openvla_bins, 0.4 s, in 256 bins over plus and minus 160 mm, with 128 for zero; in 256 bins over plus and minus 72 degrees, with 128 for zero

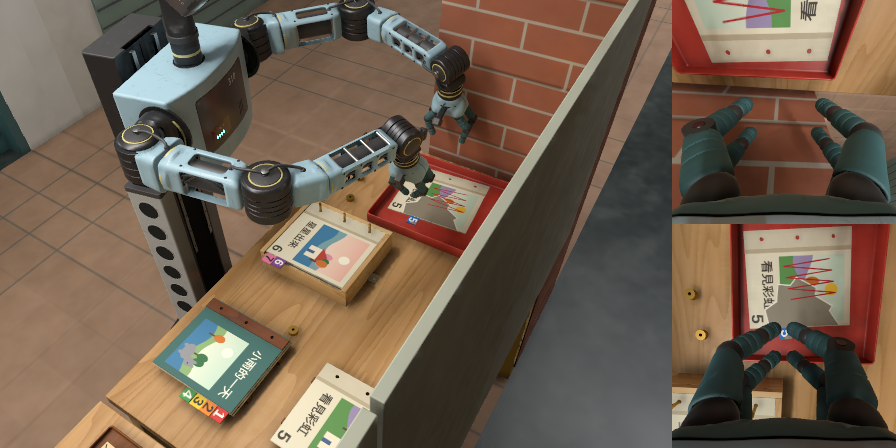R 183 -90 1370, 23 39 89, 87 33 -37, 5, tips 18 -10 131, 19 11 131, -19 11 131, -19 -11 131. L 295 -244 1496, 16 53 83, -87 -33 38, 64, tips 19 40 131, 19 -40 131, -19 -40 131, -19 40 131. Base. Camera 1048, -5 -70 -71

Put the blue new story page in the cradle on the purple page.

128 127 129 128 128 128 11 128 128 128 128 128 128 128 128 128 128 128 128 128 127 129 128 128 128 148 128 128 128 128 128 128 128 128 128 128 128 128 131 113 127
